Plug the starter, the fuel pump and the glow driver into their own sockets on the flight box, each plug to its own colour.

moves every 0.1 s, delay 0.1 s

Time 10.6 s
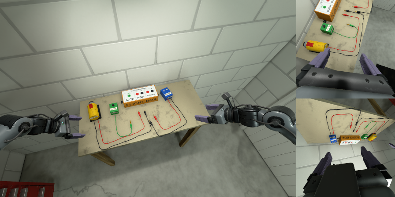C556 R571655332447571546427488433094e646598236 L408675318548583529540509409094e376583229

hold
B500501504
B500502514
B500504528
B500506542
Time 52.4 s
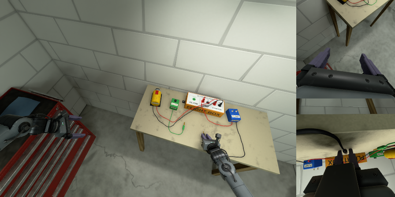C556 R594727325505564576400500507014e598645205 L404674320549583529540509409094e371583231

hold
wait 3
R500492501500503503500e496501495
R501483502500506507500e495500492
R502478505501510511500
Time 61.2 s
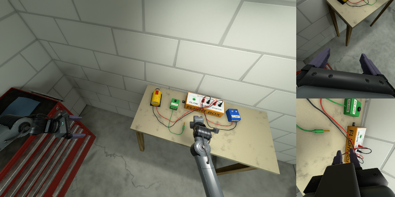C556 R571699340522569569478434572026e567654212 L404674320549583529540509409094e371583231

R477513482494473471500e527497494
R480515485494475472500e522497500
R483517487494477474500
R488518491494479476500
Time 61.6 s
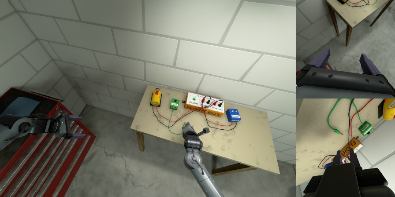C556 R561705332523566572427463557026e577652211 L404674320549583529540509409094e371583231

R491518495494481478500
R494519498495483480500
R496519500495485484500e511498514
R499512500497491491500e510498510
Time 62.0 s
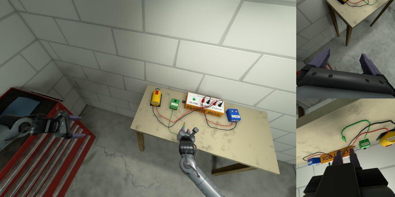C556 R558713330524564573406495535026e583652217 L404674320548583529540509409094e371583231

hold
R500500500500500500500
hold
R500501501
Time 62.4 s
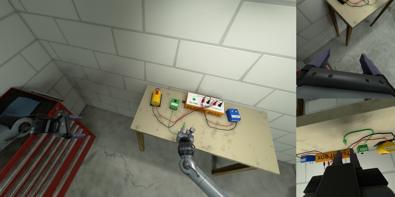C556 R558715330523564573405500530026e584651218 L404674320549583529540509409094e371583231

R502505508
R504509516500501500500
R505512518
R504515515500501500500
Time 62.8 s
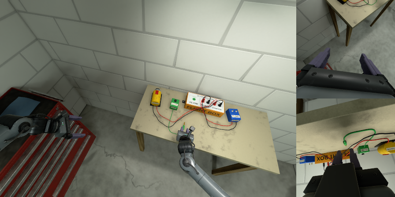C556 R559718335524564573405500531026e582652222 L404674320549583529540509409094e371583231

R504517512500501500500
R502518509
R501514505
R500508501
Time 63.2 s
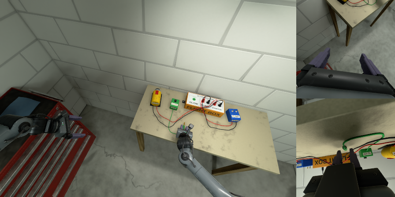C556 R560725339525564573405500532026e579652227 L404674320549583529540509409094e371583231

R500504500
hold
R500501500499500500474
hold
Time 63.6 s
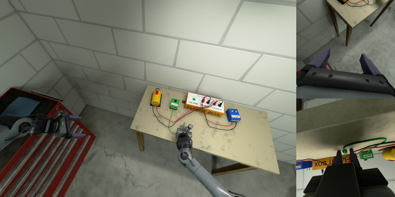C556 R560727340525564573405500532026e578652228 L404674320549583529540509409094e371583231

hold
hold
hold
hold
